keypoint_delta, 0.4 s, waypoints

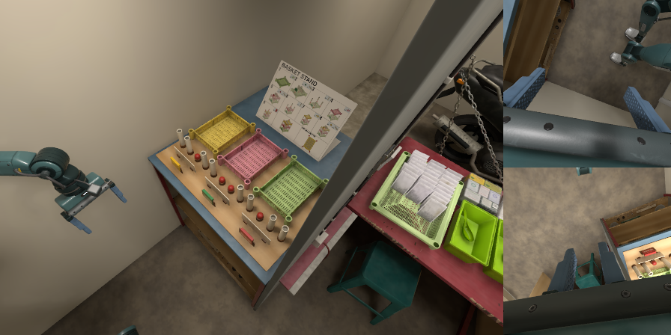R -51 425 -109, 0 100 0, -59 0 80, 32. L -397 680 298, 25 95 -17, -57 0 -82, 110. Base. Camera 897, 4 82 58, 100 -5 0

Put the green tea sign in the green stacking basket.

R500500500 L500500500500500500500500500 B510499500
